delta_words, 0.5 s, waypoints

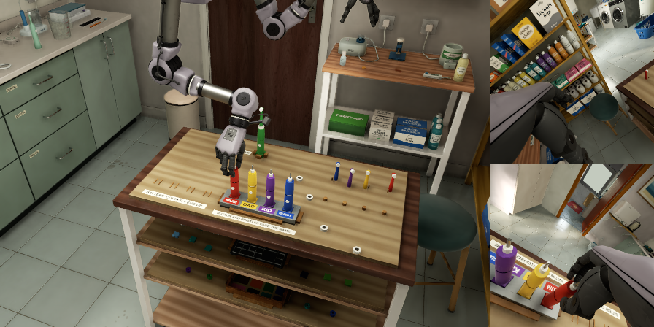R -33 804 1102, 0 100 1, -46 1 -89, 34, tips 15 22 124, 23 71 126, 5 71 125, -11 40 65, -27 38 58. L 432 492 1632, 0 100 0, -94 0 35, 96, tips 15 12 123, 26 -105 124, 5 -106 125, -16 -106 122, -40 -102 103. Base. Camera 953, 0 58 82, 100 0 0

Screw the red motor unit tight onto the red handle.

R away 1 ccw 61 open 1t499499500i500500500m500500500r500500502l500499501 L right 0 tipaway 0 B500500500
